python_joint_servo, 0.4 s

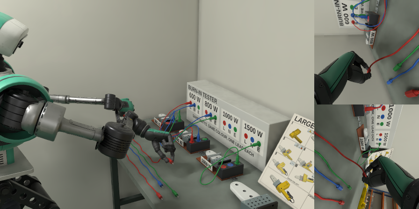R joints 67 28 -84 84 11 -104 49, 555 -234 891, -13 -75 -65, 98 -20 4, 1, tips 14 36 125, 16 60 126, 7 44 68, -10 41 60, -22 41 54. L joints 56 31 -63 75 -2 -71 24, 658 284 892, 18 73 -66, -98 19 -6, 2, tips 14 -34 125, 16 -58 126, 7 -44 67, -10 -41 60, -22 -41 55. Torso joints 293. Base. Camera -184 -1204 1559, 54 77 -34, 81 -58 -2
right.servo_j([1.173, 0.483, -1.472, 1.459, 0.190, -1.818, 0.856])
right.gripper.move(0.001)
right.move_thumb(0.014, 0.036, 0.125)
right.move_index(0.016, 0.060, 0.126)
right.move_middle(0.007, 0.044, 0.068)
right.move_ring(-0.010, 0.041, 0.060)
right.move_little(-0.022, 0.041, 0.054)
left.servo_j([0.983, 0.545, -1.105, 1.317, -0.042, -1.240, 0.425])
left.gripper.move(0.002)
left.move_thumb(0.014, -0.034, 0.125)
left.move_index(0.016, -0.058, 0.126)
left.move_middle(0.007, -0.044, 0.067)
left.move_ring(-0.010, -0.041, 0.060)
left.move_little(-0.022, -0.041, 0.055)
torso.move(0.293)
base.move(0.000, 0.000, 0.000)

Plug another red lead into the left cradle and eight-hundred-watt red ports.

right.servo_j([1.281, 0.582, -1.507, 1.650, 0.230, -1.638, 0.621])
right.gripper.move(0.000)
right.move_thumb(0.015, 0.042, 0.123)
right.move_index(0.016, 0.054, 0.124)
right.move_middle(0.007, 0.044, 0.067)
right.move_ring(-0.010, 0.042, 0.060)
right.move_little(-0.021, 0.041, 0.054)
left.servo_j([0.948, 0.552, -0.893, 1.481, 0.131, -1.339, 0.613])
left.gripper.move(0.000)
left.move_thumb(0.015, -0.041, 0.123)
left.move_index(0.017, -0.051, 0.124)
left.move_ring(-0.010, -0.041, 0.059)
left.move_little(-0.021, -0.041, 0.054)
